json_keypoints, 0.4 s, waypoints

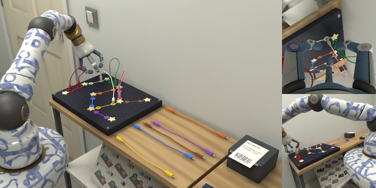R 602 305 82, 26 -38 -89, 54 -70 46, 39, tips 0 -28 133, 24 14 133, -24 14 133. Base. Camera -247 -901 788, 59 64 -50, 72 -69 -2
{"arm": {"points": [571.2, 350.9, 188.8, 586.3, 325.8, 68.8, 618.1, 284.3, 95.9], "thumb": [0.0, -27.5, 133.2], "index": [23.8, 13.8, 132.8], "middle": [-23.7, 13.7, 132.7]}, "base": [0.0, 0.0, 0.000]}

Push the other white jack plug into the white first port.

{"arm": {"points": [564.7, 366.4, 258.6, 559.9, 323.6, 142.6, 613.7, 305.7, 162.5], "thumb": [0.0, -27.9, 132.3], "index": [24.7, 14.2, 132.9], "middle": [-24.2, 14.2, 132.8]}, "base": [0.1, 0.2, 0.000]}
